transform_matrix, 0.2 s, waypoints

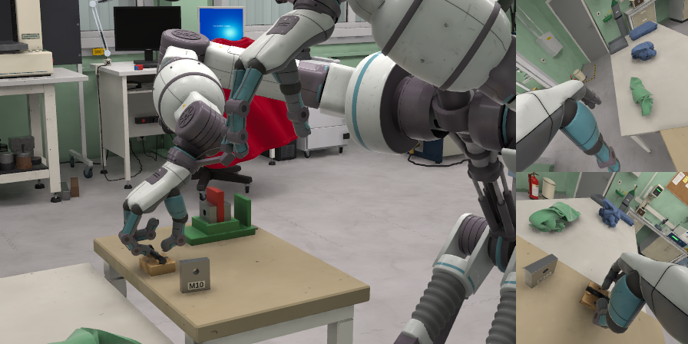R 753 -267 29, 1 0 -100, 95 -31 1, 11, tips 24 35 132, 27 78 134, 8 54 91. L 859 109 319, 0 0 -100, -100 0 0, 119, tips 22 14 152, 30 -130 154, 6 -130 154. Camera 1656 807 524, -72 -65 -24, -67 74 0
right matrix: 0.311 0.950 0.008 0.753 0.950 -0.311 0.001 -0.267 0.003 0.007 -1.000 0.029; gripper: 0.011; thumb: 0.024 0.035 0.132; index: 0.027 0.078 0.134; middle: 0.008 0.054 0.091
left matrix: 0.000 -1.000 0.000 0.859 -1.000 0.000 0.000 0.109 0.000 0.000 -1.000 0.319; gripper: 0.119; thumb: 0.022 0.014 0.152; index: 0.030 -0.130 0.154; middle: 0.006 -0.130 0.154

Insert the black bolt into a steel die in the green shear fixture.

right matrix: 0.318 0.948 0.001 0.753 0.948 -0.318 0.005 -0.267 0.005 0.000 -1.000 0.015; gripper: 0.012; thumb: 0.024 0.036 0.133; index: 0.026 0.081 0.135; middle: 0.008 0.054 0.092
